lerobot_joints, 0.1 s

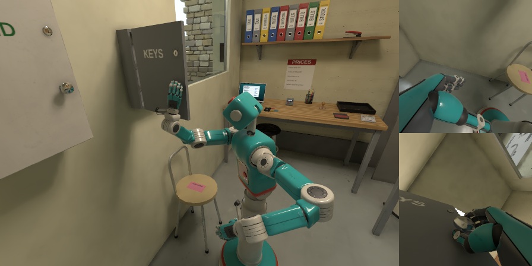R joints 102 0 -37 54 43 59 -147, 372 -72 1295, -42 -55 72, 16 74 66, 15, tips 15 23 80, 15 51 82, 3 46 81, -8 46 80, -18 47 72. L joints 45 97 -45 104 136 -62 12, 290 244 859, -37 -71 -60, -91 14 39, 63, tips 10 8 81, 14 -69 82, 3 -70 83, -8 -70 80, -19 -69 68. Torso joints 231. Camera 500 659 1427, -26 -87 -42, -95 30 -4
{"right_j1.pos": 101.6, "right_j2.pos": 0.1, "right_j3.pos": -36.7, "right_j4.pos": 53.8, "right_j5.pos": 43.4, "right_j6.pos": 58.5, "right_j7.pos": -147.2, "right_grip.pos": 24, "right_thumb_x.pos": 14.9, "right_thumb_y.pos": 23.4, "right_thumb_z.pos": 80.3, "right_index_x.pos": 15.3, "right_index_y.pos": 51.4, "right_index_z.pos": 82.4, "right_middle_x.pos": 2.9, "right_middle_y.pos": 45.9, "right_middle_z.pos": 81.5, "right_ring_x.pos": -8.1, "right_ring_y.pos": 45.7, "right_ring_z.pos": 80.2, "right_little_x.pos": -18.1, "right_little_y.pos": 47.4, "right_little_z.pos": 72.0, "left_j1.pos": 45.1, "left_j2.pos": 97.0, "left_j3.pos": -44.9, "left_j4.pos": 104.1, "left_j5.pos": 136.2, "left_j6.pos": -62.1, "left_j7.pos": 11.7, "left_grip.pos": 100, "left_thumb_x.pos": 9.9, "left_thumb_y.pos": 7.6, "left_thumb_z.pos": 81.3, "left_index_x.pos": 13.9, "left_index_y.pos": -69.4, "left_index_z.pos": 82.1, "left_middle_x.pos": 2.6, "left_middle_y.pos": -69.8, "left_middle_z.pos": 82.7, "left_ring_x.pos": -8.3, "left_ring_y.pos": -70.2, "left_ring_z.pos": 80.2, "left_little_x.pos": -18.6, "left_little_y.pos": -68.7, "left_little_z.pos": 67.6, "t1.pos": 230.5}

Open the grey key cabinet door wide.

{"right_j1.pos": 101.1, "right_j2.pos": 0.3, "right_j3.pos": -36.9, "right_j4.pos": 54.5, "right_j5.pos": 43.4, "right_j6.pos": 57.7, "right_j7.pos": -147.6, "right_grip.pos": 26, "right_thumb_x.pos": 14.3, "right_thumb_y.pos": 21.3, "right_thumb_z.pos": 80.4, "right_index_x.pos": 15.3, "right_index_y.pos": 53.4, "right_index_z.pos": 82.4, "right_middle_x.pos": 2.9, "right_middle_y.pos": 48.0, "right_middle_z.pos": 81.5, "right_ring_x.pos": -8.1, "right_ring_y.pos": 48.2, "right_ring_z.pos": 80.2, "right_little_x.pos": -18.1, "right_little_y.pos": 49.9, "right_little_z.pos": 72.0, "left_j1.pos": 45.2, "left_j2.pos": 97.0, "left_j3.pos": -44.9, "left_j4.pos": 104.1, "left_j5.pos": 136.2, "left_j6.pos": -62.1, "left_j7.pos": 11.7, "left_grip.pos": 100, "left_thumb_x.pos": 9.9, "left_thumb_y.pos": 7.6, "left_thumb_z.pos": 81.3, "left_index_x.pos": 13.9, "left_index_y.pos": -69.4, "left_index_z.pos": 82.1, "left_middle_x.pos": 2.6, "left_middle_y.pos": -69.7, "left_middle_z.pos": 82.7, "left_ring_x.pos": -8.3, "left_ring_y.pos": -70.3, "left_ring_z.pos": 80.2, "left_little_x.pos": -18.6, "left_little_y.pos": -68.6, "left_little_z.pos": 67.6, "t1.pos": 230.4}
